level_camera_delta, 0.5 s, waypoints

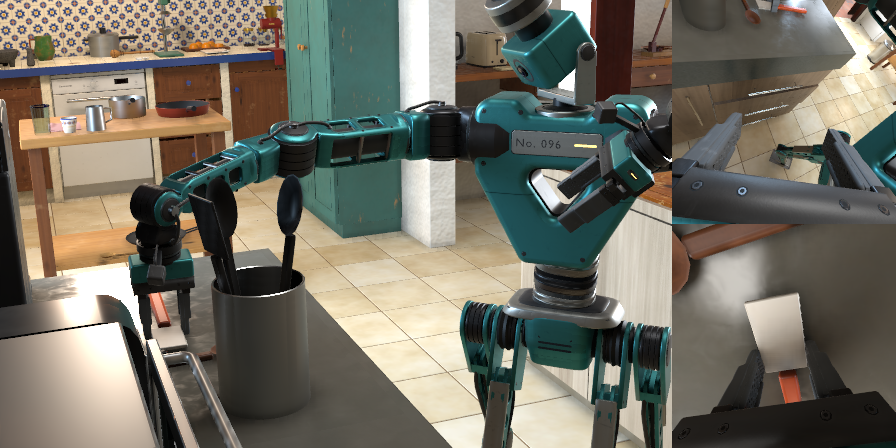R -293 559 1381, -3 100 9, -96 0 -30, 49. L 330 358 1311, -70 65 30, 20 -22 95, 94. Camera 575, -1 28 96, 100 4 0

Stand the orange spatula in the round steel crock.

R511414493490510512490 L500500500
